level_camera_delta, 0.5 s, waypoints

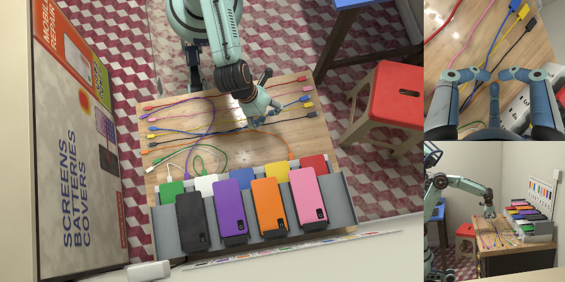R 95 1006 371, 40 91 -7, 38 -24 -89, 16, tips 0 -16 132, 14 8 133, -14 8 132. Base. Camera 1054, -7 96 28, 100 7 0

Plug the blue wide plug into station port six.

R611512557502439511499i500500500m500500500 B500500500
